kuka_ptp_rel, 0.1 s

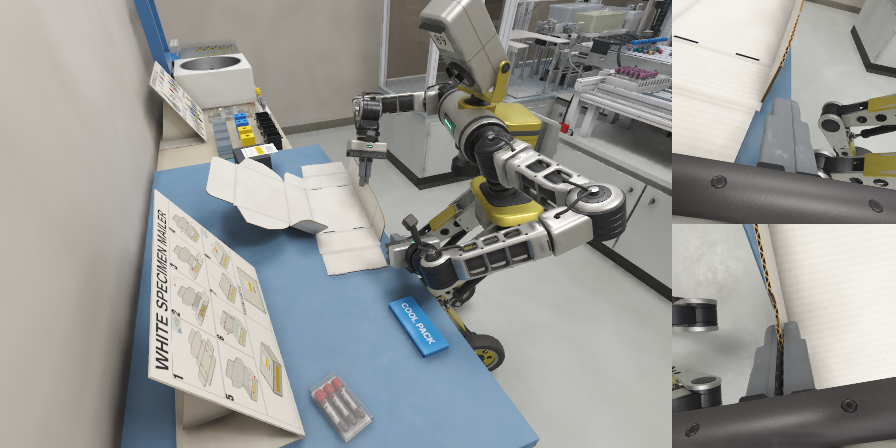R joints 81 16 -73 111 80 -82 -10, 364 79 843, 10 43 -90, 97 18 19, 3. L joints 64 107 -88 108 -13 67 -108, 304 338 831, 25 -91 -34, -96 -27 0, 0. Torso joints 234. Base. Camera 440 1047 1399, 1 -81 -59, -100 1 -3

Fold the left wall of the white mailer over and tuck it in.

R: PTP_REL {A1 -0.19, A2 -1.30, A3 0.50, A4 -5.12, A5 3.62, A6 -1.29, A7 -4.14}
R: GRIP(0.1)
L: PTP_REL {A1 -0.16, A2 -0.42, A3 -0.61, A4 1.70, A5 0.29, A6 -1.15, A7 -0.89}
